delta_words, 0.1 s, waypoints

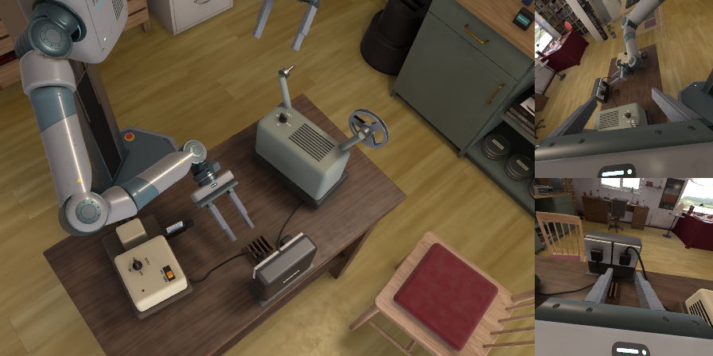R 17 1283 539, 57 42 -71, -78 0 -63, 52. L 93 962 970, -33 60 -73, -72 33 61, 128. Camera 1429, 6 87 49, 100 -7 0

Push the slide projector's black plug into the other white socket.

R left 4 up 1 away 4 tipaway 0 L near 1
